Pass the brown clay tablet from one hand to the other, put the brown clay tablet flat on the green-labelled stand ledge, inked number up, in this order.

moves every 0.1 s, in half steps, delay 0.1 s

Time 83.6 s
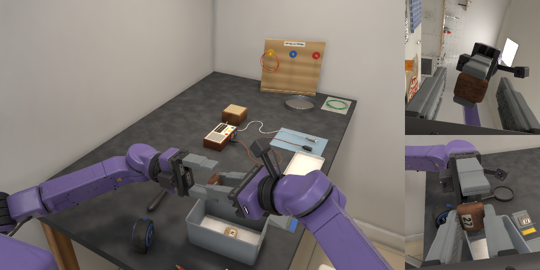C532 R508609378433540563563485577030e553582261 L510608379582483446485402509064e389626372

R513500501496500495500 L455506528503500501500
R521508513491498489500 L450504532509500505500
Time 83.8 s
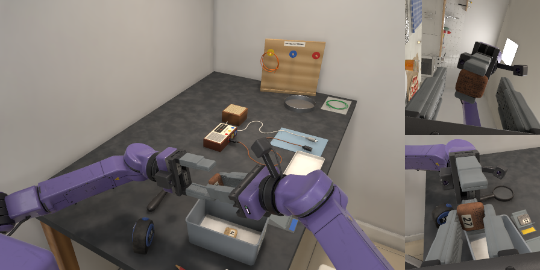C532 R508609378433540562563485577030e553583260 L507608380582483446485402509064e388626372

R527520528483498481500 L453498528516498508500
R535530546477496475500 L464492522522498510500
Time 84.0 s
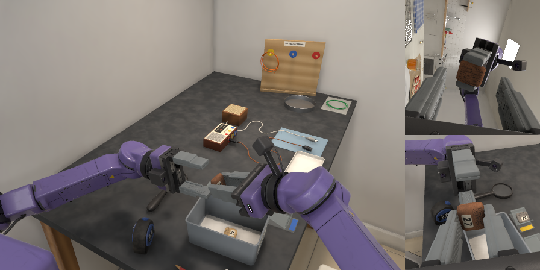C532 R510610379434545561561485578030e553579263 L503609383583486446487401506064e383626374

R537540558472496469500 L473486513527496513500
R541544565470494465500 L480484510530496515500
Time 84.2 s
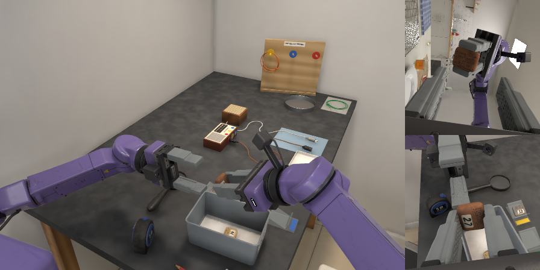C532 R513612382436551558560486579030e554575266 L501608384583490446489401501064e382625375

R542546569469494463500 L483480507533496517500
R543546571468494461500 L483480507535496516500
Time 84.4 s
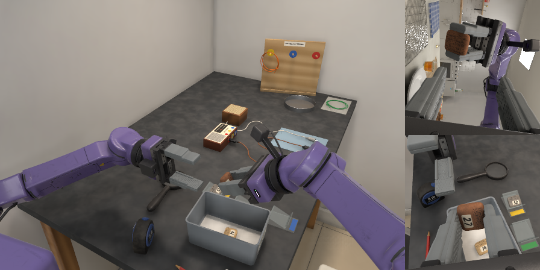C532 R516615387440561552557488581030e554567274 L499607385584498446493400493064e379623378

R543544571468494461500 L483478507535496516500
R543546571468494461500 L484480509532496515500
